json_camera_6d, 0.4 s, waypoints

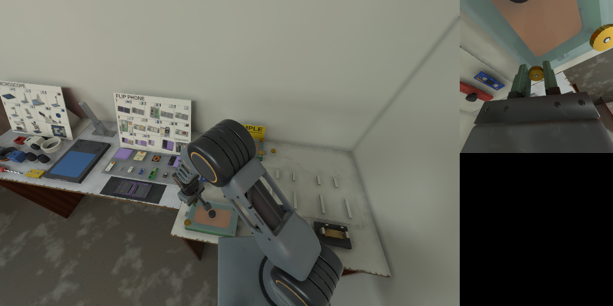R -152 202 772, 1 64 76, -57 63 -53, 25. Base. Camera 1583, 0 -64 -77
{"arm": {"position": [-0.152, 0.202, 0.772], "rotation": [0.821, 0.431, -0.374, -0.571, 0.631, -0.525], "gripper": 0.025}, "base": [0.000, 0.000, 0.000]}

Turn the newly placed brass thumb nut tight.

{"arm": {"position": [-0.152, 0.201, 0.773], "rotation": [0.391, 0.702, -0.594, -0.920, 0.302, -0.249], "gripper": 0.013}, "base": [0.000, 0.000, 0.000]}
